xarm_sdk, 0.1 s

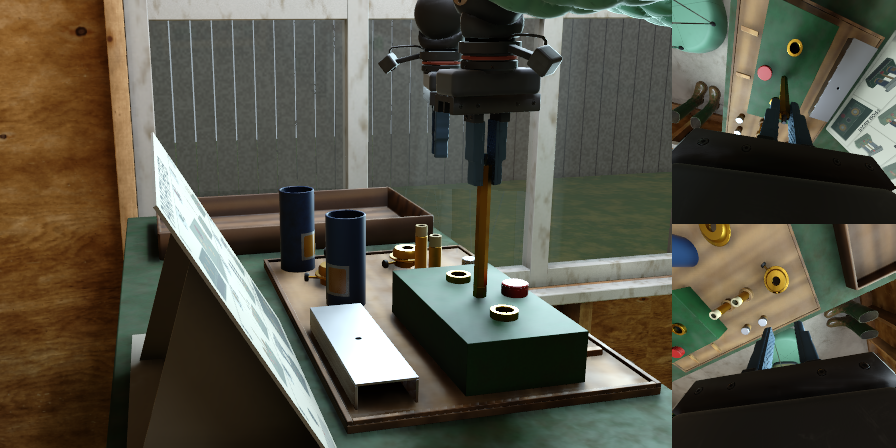R 773 -26 201, 0 0 -100, 18 -98 0, 29. L 698 303 221, 0 0 -100, 86 51 0, 13. Camera 690 1215 388, 19 -95 -24, -98 -20 -1
right.set_servo_cartesian([773.4, -25.6, 200.5, 180.0, -0.1, 10.3])
right.set_gripper_position(225)
left.set_servo_cartesian([698.3, 303.1, 220.7, -179.9, 0.0, 120.7])
left.set_gripper_position(103)

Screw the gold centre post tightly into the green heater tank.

right.set_servo_cartesian([773.4, -25.2, 200.5, 180.0, -0.1, 10.3])
left.set_servo_cartesian([697.9, 302.9, 219.9, -179.4, 0.0, 93.7])
left.set_gripper_position(48)
